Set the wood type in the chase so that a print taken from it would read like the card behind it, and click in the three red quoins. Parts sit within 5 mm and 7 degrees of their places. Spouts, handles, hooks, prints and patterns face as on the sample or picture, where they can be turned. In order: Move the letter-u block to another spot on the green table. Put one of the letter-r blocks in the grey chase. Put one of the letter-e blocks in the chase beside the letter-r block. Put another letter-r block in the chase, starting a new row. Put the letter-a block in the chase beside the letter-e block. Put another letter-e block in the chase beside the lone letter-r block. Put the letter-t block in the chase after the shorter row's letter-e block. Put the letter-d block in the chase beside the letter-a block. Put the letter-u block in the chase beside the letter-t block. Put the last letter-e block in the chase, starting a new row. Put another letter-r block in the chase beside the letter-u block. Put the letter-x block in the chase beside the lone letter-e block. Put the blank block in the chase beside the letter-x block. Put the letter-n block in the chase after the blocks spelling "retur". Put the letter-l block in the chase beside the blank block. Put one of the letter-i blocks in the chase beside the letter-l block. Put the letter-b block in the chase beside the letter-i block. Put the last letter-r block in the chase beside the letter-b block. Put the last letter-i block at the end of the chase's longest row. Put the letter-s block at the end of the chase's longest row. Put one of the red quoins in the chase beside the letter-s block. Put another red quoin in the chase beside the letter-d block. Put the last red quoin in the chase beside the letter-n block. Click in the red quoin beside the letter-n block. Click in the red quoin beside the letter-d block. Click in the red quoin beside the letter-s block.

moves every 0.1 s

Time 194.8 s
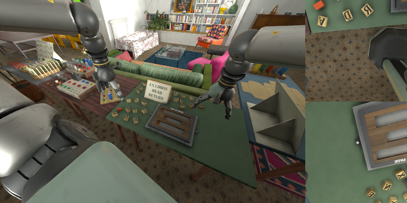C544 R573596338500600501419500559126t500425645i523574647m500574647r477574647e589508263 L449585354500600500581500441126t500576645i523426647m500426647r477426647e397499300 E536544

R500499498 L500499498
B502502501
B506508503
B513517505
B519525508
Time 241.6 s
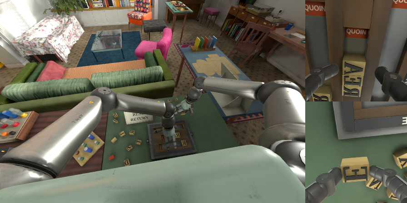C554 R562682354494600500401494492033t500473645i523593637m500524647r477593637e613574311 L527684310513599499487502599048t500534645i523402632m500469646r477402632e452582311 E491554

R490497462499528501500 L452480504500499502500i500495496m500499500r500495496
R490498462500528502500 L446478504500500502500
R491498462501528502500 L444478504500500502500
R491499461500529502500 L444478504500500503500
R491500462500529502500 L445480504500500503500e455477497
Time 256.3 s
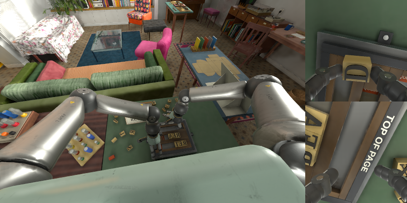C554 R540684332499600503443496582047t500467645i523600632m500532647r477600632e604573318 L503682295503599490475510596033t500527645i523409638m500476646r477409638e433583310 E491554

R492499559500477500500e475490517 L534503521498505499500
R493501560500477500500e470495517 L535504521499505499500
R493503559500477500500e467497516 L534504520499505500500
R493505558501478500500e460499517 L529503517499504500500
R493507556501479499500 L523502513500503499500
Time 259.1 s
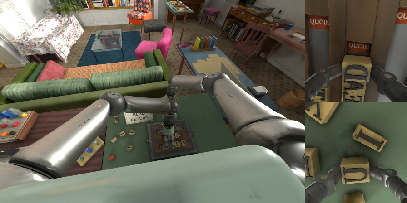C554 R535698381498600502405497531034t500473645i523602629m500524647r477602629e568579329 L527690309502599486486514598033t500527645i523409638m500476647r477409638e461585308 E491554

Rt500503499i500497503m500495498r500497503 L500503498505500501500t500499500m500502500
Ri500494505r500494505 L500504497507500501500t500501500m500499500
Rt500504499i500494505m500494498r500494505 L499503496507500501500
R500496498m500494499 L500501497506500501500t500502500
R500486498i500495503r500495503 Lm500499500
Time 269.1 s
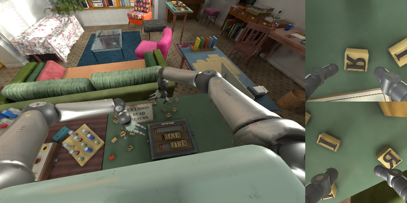C554 R519684382500600501405500532047t500467645i523602629m500531647r477603629e560577330 L462691319502600500401502514047t500533645i523398629m500469647r477398629e398587296 E491554

R500498498e498503501 Le500500503
Re500505502 Le499502504
Re501506502 L500498499e498505503
Re502507502 Le498507502
Re502508502 Le498508502
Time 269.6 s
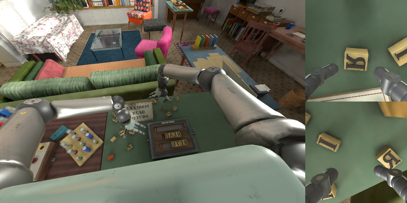C554 R518679382500600501405500532047t500467645i523602629m500531647r477603629e562574331 L462685319502600500401502514047t500533645i523397629m500469647r477398629e396583297 E491554

Re502508502 Le498509502
Re502509502 L501498499e498509503
Re502510502 Le498509503
R501498499e502509502 Le498509503
Re501510502 Le498509503
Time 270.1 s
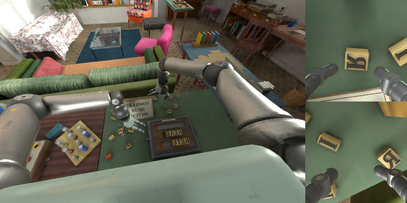C554 R518669382500600501405500532047t500467645i523602629m500531647r477603629e566569332 L462675319502600500401502514047t500533645i523397629m500469647r477398629e395578298 E491554

Re501511502 Le498510502
R501499499e501510502 Le498510502
Re500510502 L501500499e499510503
Re499510501 Le499509502
R500499498e499509501 Le499507502
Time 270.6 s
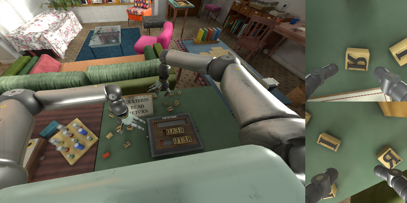C554 R518658382500600501405499532047t500467645i523602629m500531647r477603629e568563333 L462664319502600500401502514047t500533645i523397629m500469647r477398629e393572299 E491554

Re498507501 Le499506502
R501500498e497506501 L500500499e499505501
Re497504501 L500500499e500504501
hold
hold
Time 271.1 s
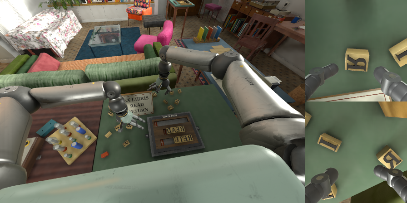C554 R518652382500600501405499532047t500467645i523602629m500531647r477603629e569560333 L462659319502600500401502514047t500533645i523397629m500469647r477398629e393569299 E491554

hold
hold
R496499500500502500500
R488498501498505501500e480498503
R472499503496510502500e462493502
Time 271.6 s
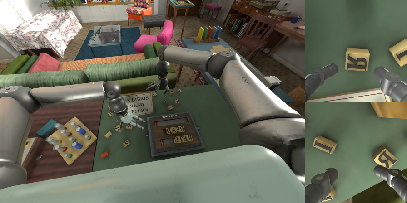C554 R514652383499600498407499538047t500467645i523602629m500531647r477603629e566560334 L462659319502600500401502514047t500533645i523397629m500469647r477398629e393569299 E491554

R458500505494515504500e445494502
R450504507493519505500e432500495
R450507508493520505500e423509488
R457512506494517505500e423521480
R466515505497514505500e440531476
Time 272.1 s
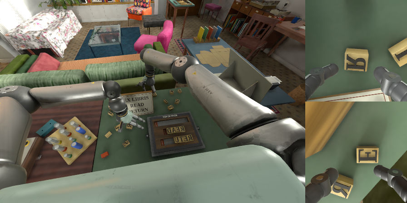C554 R490657387488599488424498566047t500467645i523602629m500531647r477603629e531562329 L462659319502600500401502514047t500533645i523397629m500469647r477398629e394569299 E491554

R479510503499508504500
R492506499
R501502498500501501500
hold
Re504499501
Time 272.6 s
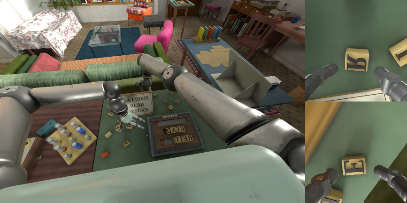C554 R485659388484598488428497569047t500467645i523602629m500531647r477603629e522568325 L462659319502600500401502514047t500533645i523397629m500469647r477398629e393569299 E491554

hold
hold
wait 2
R503498497
R504498497
hold
